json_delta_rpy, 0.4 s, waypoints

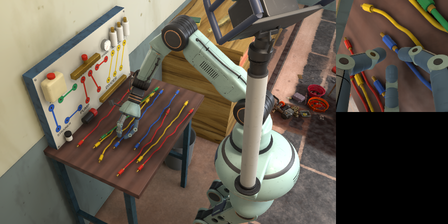R 479 144 876, 1 74 -67, -1 -67 -74, 19, tips 0 -18 147, 15 9 147, -15 9 147. Base. Camera -132 911 1948, 32 -64 -70, -89 -45 1

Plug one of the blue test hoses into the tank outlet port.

{"arm": {"position": {"x": -2.3, "y": 20.4, "z": -16.3}, "rotation": {"roll": 0.0, "pitch": 0.0, "yaw": -0.5}, "thumb": {"thumb_x": 0.0, "thumb_y": 0.3, "thumb_z": -0.1}, "index": {"index_x": 0.0, "index_y": 0.1, "index_z": 0.0}, "middle": {"middle_x": -0.3, "middle_y": 0.3, "middle_z": 0.1}}, "base": {"forward": -0.1, "left": -0.1, "turn_left": 0.0}}
